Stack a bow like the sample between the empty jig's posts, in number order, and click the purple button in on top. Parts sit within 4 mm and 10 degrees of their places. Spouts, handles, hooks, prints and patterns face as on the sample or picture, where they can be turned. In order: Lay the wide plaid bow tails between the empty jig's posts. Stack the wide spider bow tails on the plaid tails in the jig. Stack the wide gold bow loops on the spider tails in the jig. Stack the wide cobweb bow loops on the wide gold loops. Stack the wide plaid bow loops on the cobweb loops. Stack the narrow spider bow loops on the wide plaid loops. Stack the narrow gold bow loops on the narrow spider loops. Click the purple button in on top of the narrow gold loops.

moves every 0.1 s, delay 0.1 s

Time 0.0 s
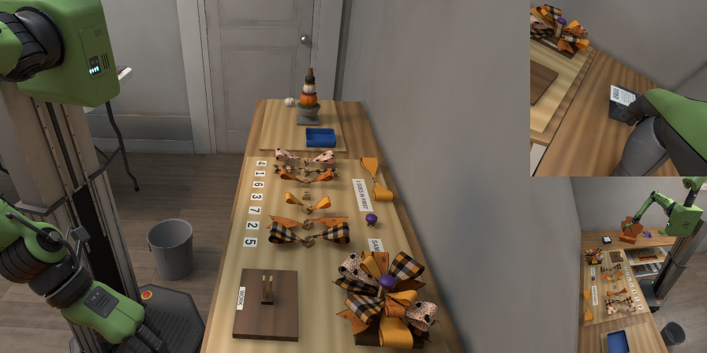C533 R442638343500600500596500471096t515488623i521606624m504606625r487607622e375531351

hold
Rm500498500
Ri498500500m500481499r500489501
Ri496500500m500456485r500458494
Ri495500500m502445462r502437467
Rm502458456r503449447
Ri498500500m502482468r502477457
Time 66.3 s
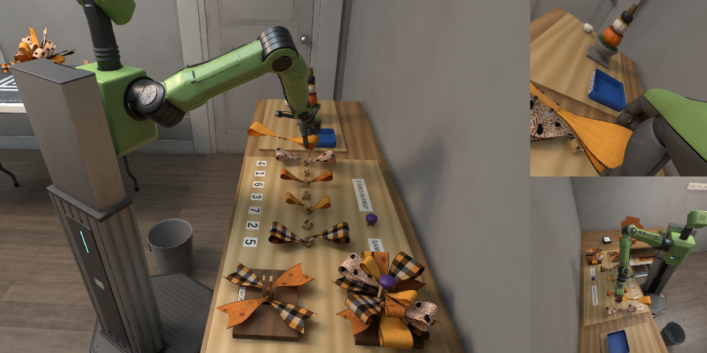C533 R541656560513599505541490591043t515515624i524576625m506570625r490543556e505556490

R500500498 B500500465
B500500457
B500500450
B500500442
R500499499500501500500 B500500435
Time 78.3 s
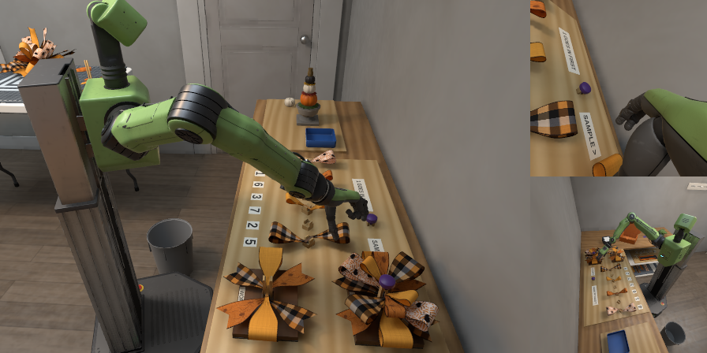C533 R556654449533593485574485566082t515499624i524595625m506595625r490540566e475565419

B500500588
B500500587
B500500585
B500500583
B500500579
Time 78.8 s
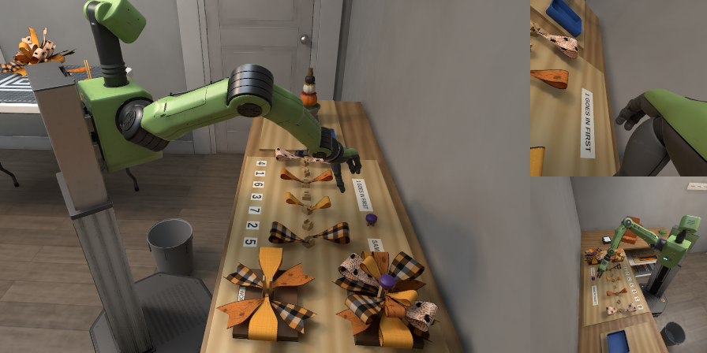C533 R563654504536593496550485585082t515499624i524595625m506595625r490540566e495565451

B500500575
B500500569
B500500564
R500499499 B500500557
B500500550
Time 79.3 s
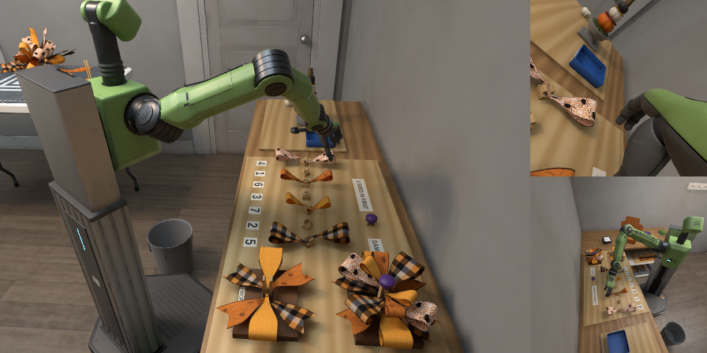C533 R556654549536593505527485595082t515499624i524595625m506595625r490540566e504565480

B500500543
B500500536
R500500499 B500500528
B500500519
B500500510
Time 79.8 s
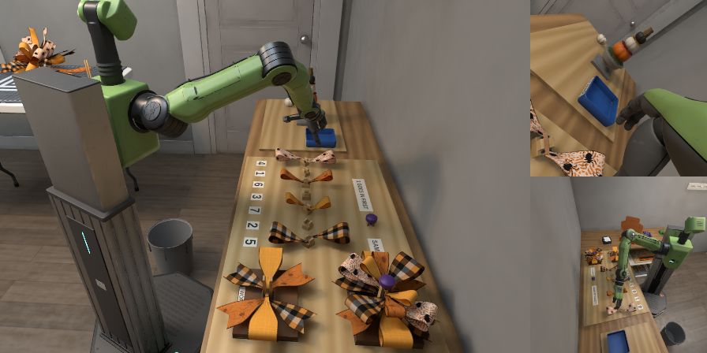C533 R548654572535593510514485598082t515499624i524595625m506595625r490540566e506565494

R501500499
hold
R500500499
hold
hold
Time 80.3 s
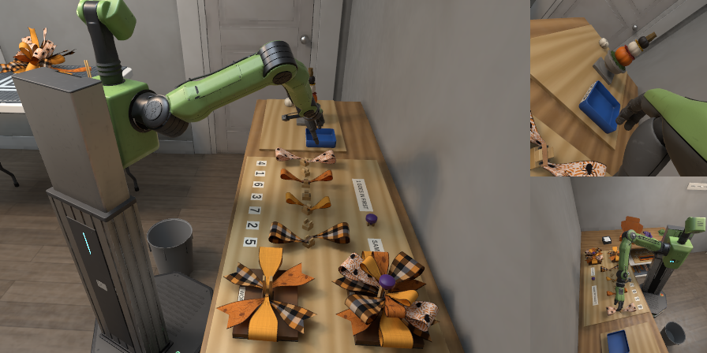C533 R548654573534593510513485598082t515499624i524595625m506595625r490540566e506565494

hold
R500502500
R500507500e500507500
R500515500e500515500
R500522501e500521501
R500527501e500523504
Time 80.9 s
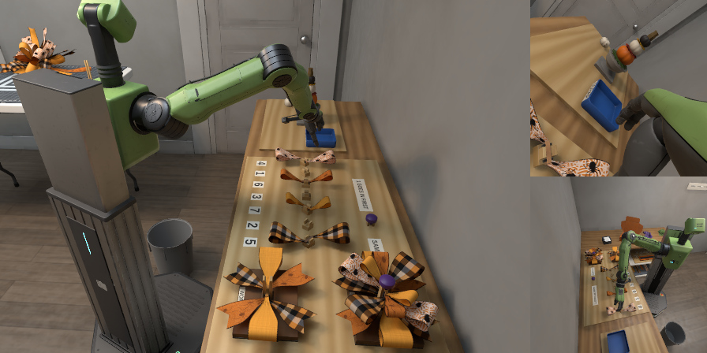C533 R548660573535593510513485598082t515499624i524595625m506595625r490540566e506570494

R500529501e500524504
R500527501e500524502
R500524501e500523500
R501524501e500523500
R500524500e500523499
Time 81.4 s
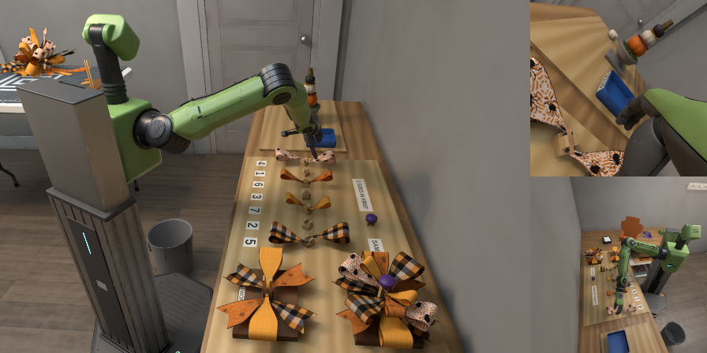C533 R548672573535593509514486598082t515499624i524595625m506595625r490540566e506583495

R500523501e500523499
R500520501e500523497
R500514501e500518497
R500506500
hold
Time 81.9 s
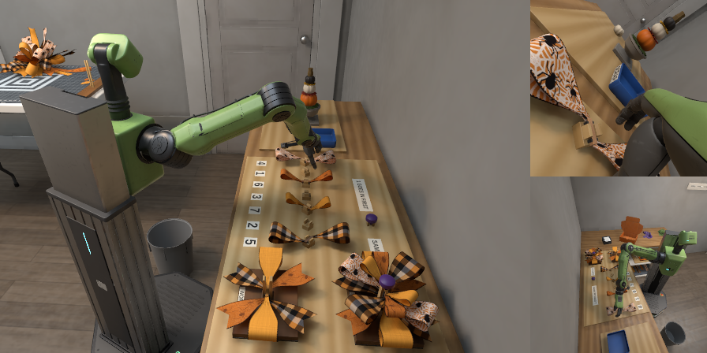C533 R548682573535593510513485598082t515499624i524595625m506595625r490540566e506593494

hold
hold
hold
R505498500499498498500
R510494500498497495500
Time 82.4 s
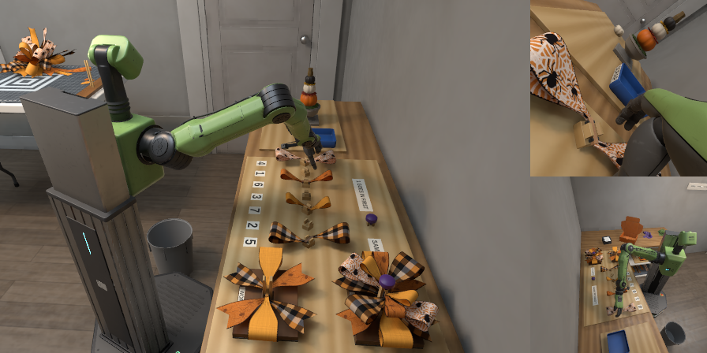C533 R549681573535593510512485598082t515499624i524595625m506595625r490540566e506593494

R516490500497495492500
R520488499496493490500
R522487499496493490500
R520489499496494490500
R515496499496496492500
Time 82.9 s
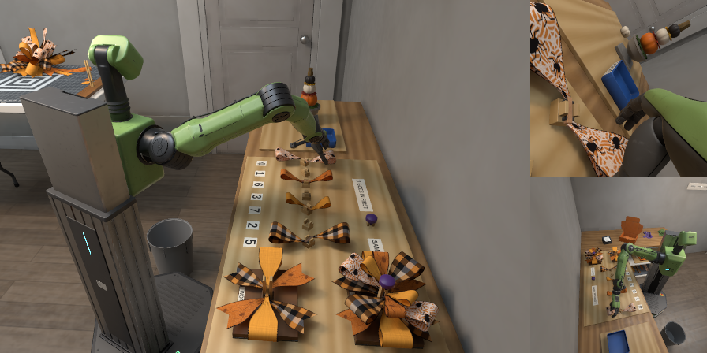C533 R559675573549587509499490600082t515499624i524595625m506595625r490540566e505592495

R509504499496498495500
R504509500496500497500
R501509501
R500506501
hold
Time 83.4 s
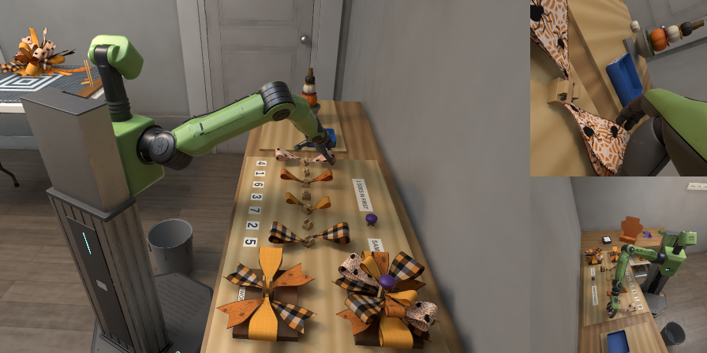C533 R561678572553585505498496600082t515499624i524595625m506595625r490540566e506593499

R500500500500500500500
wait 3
R500500500500500499500t500506500i500495500m500496500
Rt500507500i500494500m500495500
Ri500494500m500495500
Rt500506500i500494500m500495500
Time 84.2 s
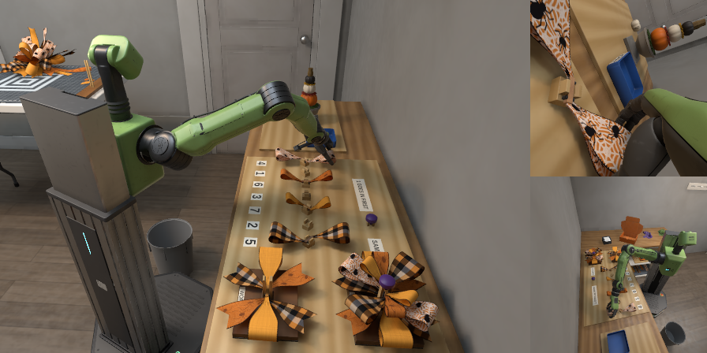C533 R562678572554584504498496600070t515505624i524589625m506591625r490540566e506593499

Rt500506500i500494500m500495500
Rt500506500i500494500m500495500
Rt500505500i500494500m500495500
Rt500505500i500495500m500495500
Rt500504500i500495500m500495500
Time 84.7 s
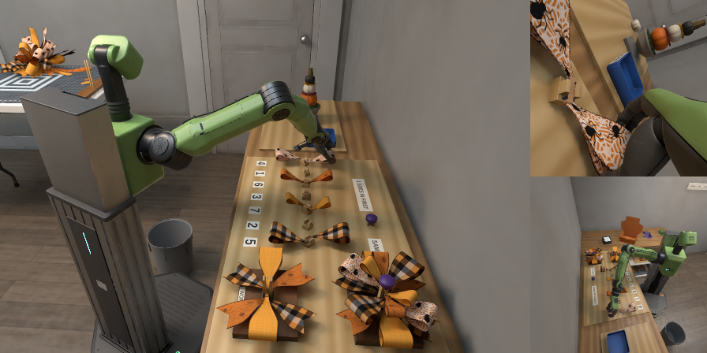C533 R562678572554584504498496600054t515512624i523580625m506583625r490540566e506593499

Rt500504500i500495500m500495500
Rt500499500i500501500m500495500
Ri500501500m500495500
Rt500500501i500500501m500499500
Rt501506500i500497500m500499499r500500499
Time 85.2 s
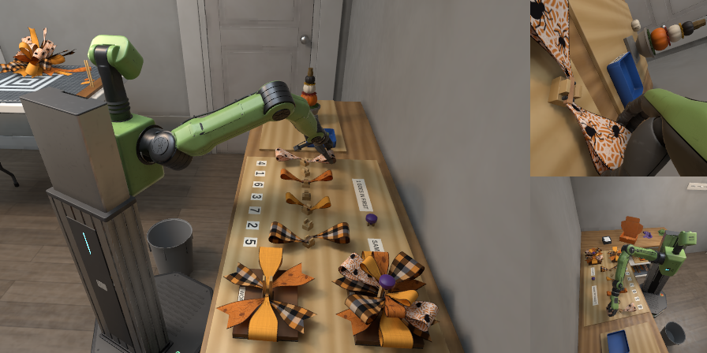C533 R562678572554584504498496600051t515512624i524580625m506577626r490540566e506593499

Rt501511499i500495500m500498499r500500497
Rt501514498i500494499m500495499
Rt500511499r500500497
Rt500510499i499492499m500493499r500500497
hold
Rr500500497
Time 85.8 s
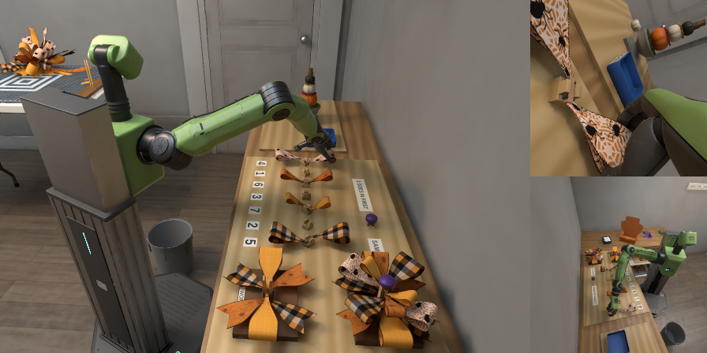C533 R562678572554584504498496600045t515516624i523577625m506576625r490540561e506593499

hold
R500498500t501511499m500496499r500501497
R500492501501499500500
R501484501502498501500
R501474502503496502500r500501498
R499466503504494503500
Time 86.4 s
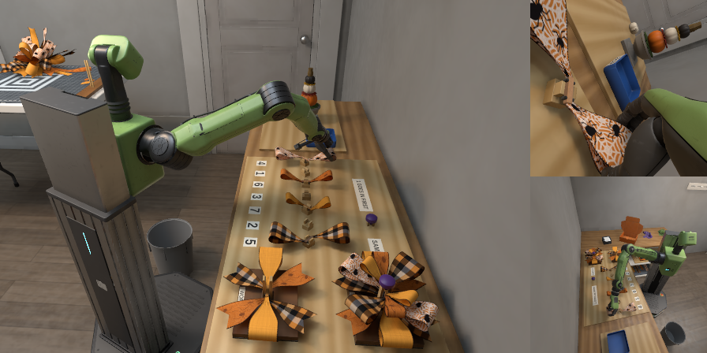C533 R562673573552585509495493600045t515516624i523577625m507576625r490542557e505591496

R488465506502489503500
R476469508500485502500
R467477509499483500500
R464483507499483499500
R465487505499484499500
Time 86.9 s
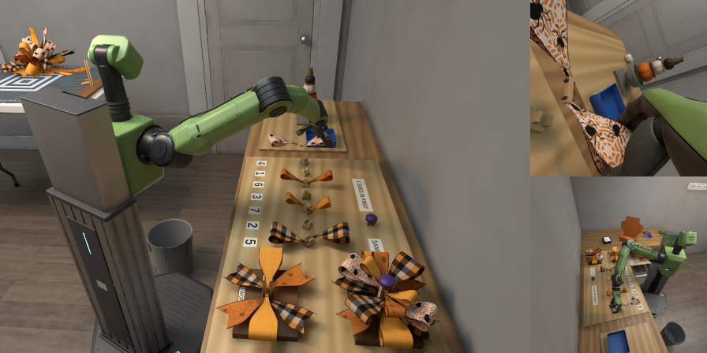C533 R552659577547586521473492596045t515516624i523577625m507576625r490542556e502585490

R469489503499486499500
R474492502499488498500
R480494501500491499500
R489497500500495500500
R496499500
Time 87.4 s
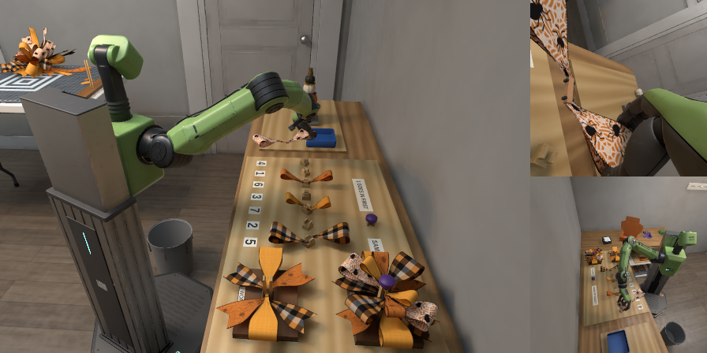C533 R538655579544585530453494588045t515516624i523577625m507576625r490542556e500582487

hold
R500500500500500500500
R500500500
B500500496
B500500488
B500500478
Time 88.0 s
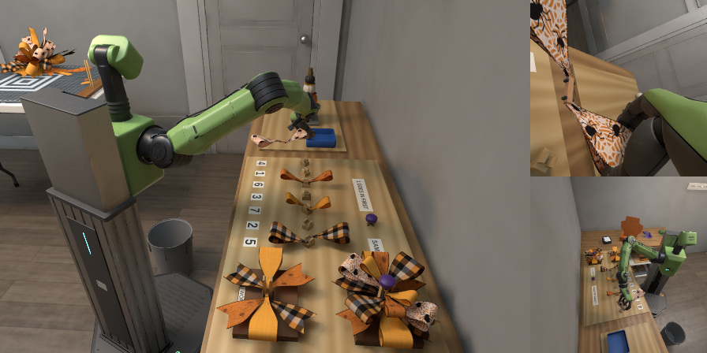C533 R539655577544585529454494588045t515516624i523577625m507576625r490542556e499582486

B500500469
R501500499 B500500461
B500500454
B500500446
B500500439
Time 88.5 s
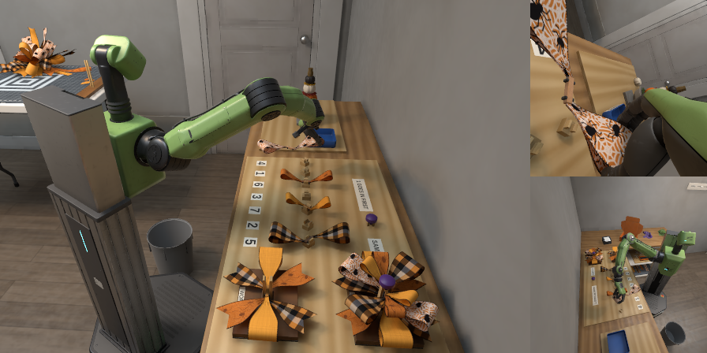C533 R547655557547585523465494593045t515516624i523577625m507576625r490542556e496583469

B500500432
B500500427
R500500500 B500500422
B500500420
Rt500511499i501494499m499496499r500501500 B500500416
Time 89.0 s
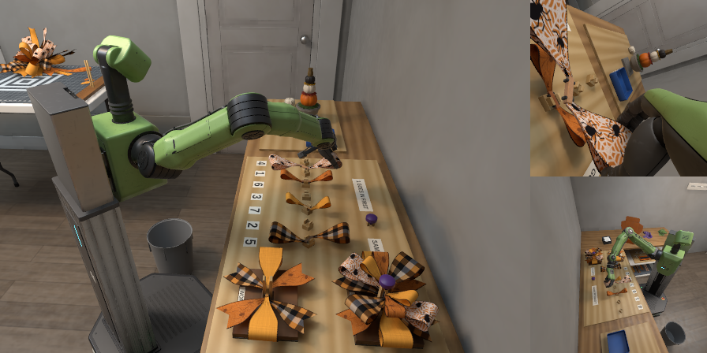C533 R556655514552585511490494599045t515516624i523577625m507576625r490542556e484583441

R500499500 B500500414
B500500412
B500500413
R500500500 B500500414
B500500416
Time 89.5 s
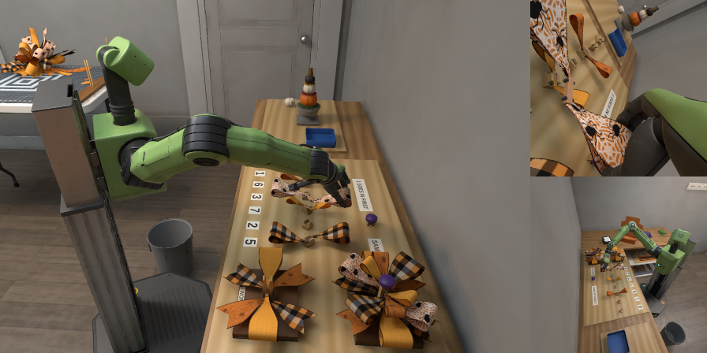C533 R551655455552585493523493597045t514517624i524577625m506577625r490543556e461583413

B500500418
B500500422
B500500426
B500500432
B500500438
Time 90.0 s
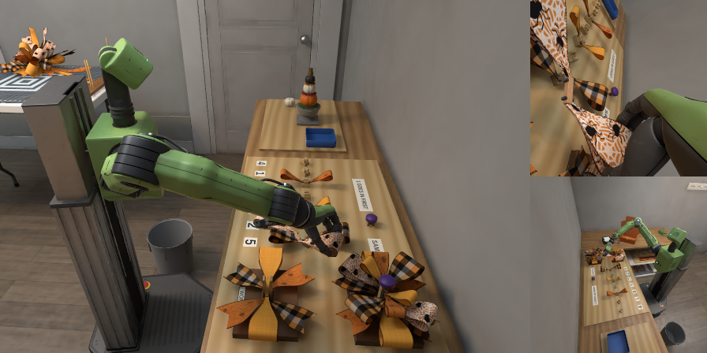C533 R532655411549585479549493587045t514517624i524577625m506577625r490543556e434583395

Rt502510499 B500500445
R500500502 B500500453
B500500461
B500500469
R501499501 B500500478
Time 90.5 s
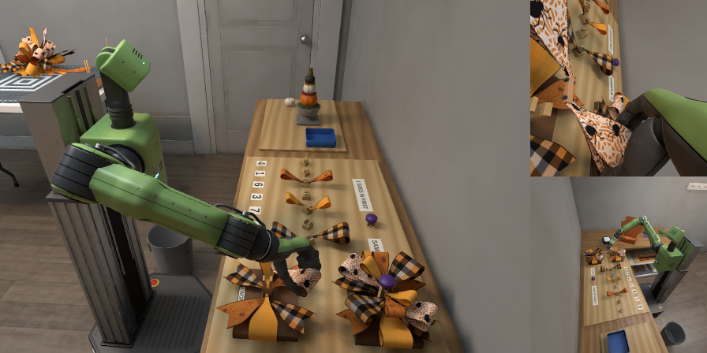C533 R516655388545585471562493578045t515517624i524578625m506576625r490543556e416583388

B500500487
hold
R501500501
hold
hold
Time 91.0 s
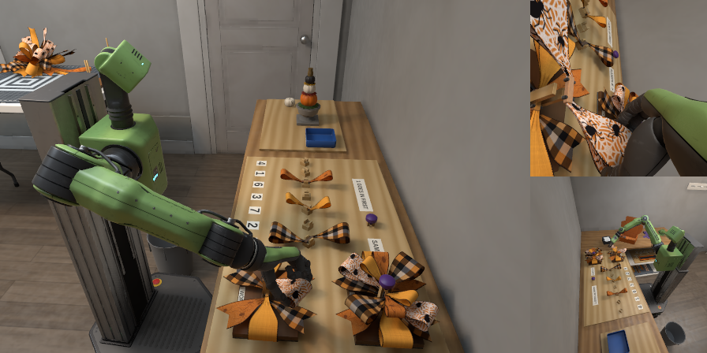C533 R513655386544585470564494576045t515517624i524578625m506576625r490543556e414582388

hold
R501502502499502499500
R502505503499503499500
R502507503499503499500
R501507502499502499500
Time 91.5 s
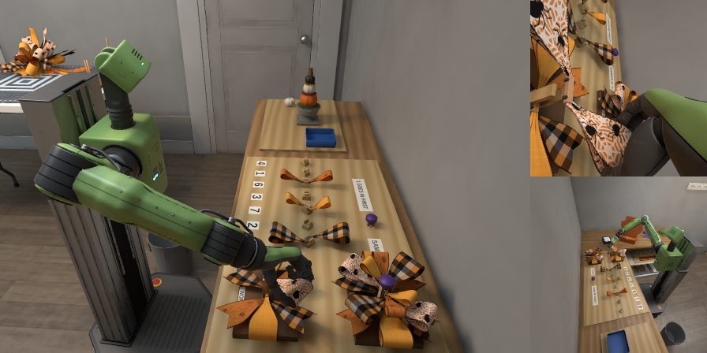C533 R514656386544584468567494574045t515517624i524578625m506576625r490543556e415582388

hold
hold
R500500500500500500500
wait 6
R501500499500500501500
R501501499
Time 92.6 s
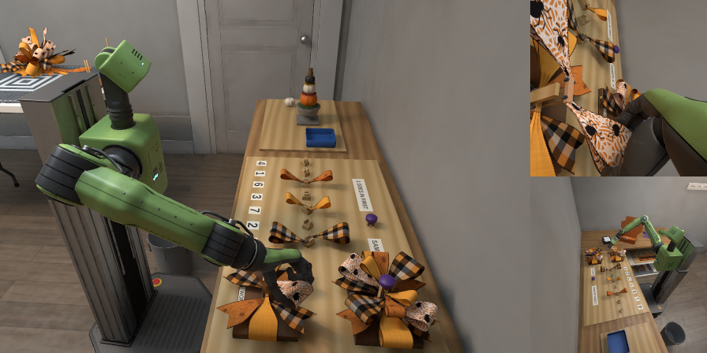C533 R514658386543584467567494574045t515517624i524578625m506576625r490543556e415582388

R501502500499500501500
R500504501
R500504501499500500500
R500505501499500500500
R500505501
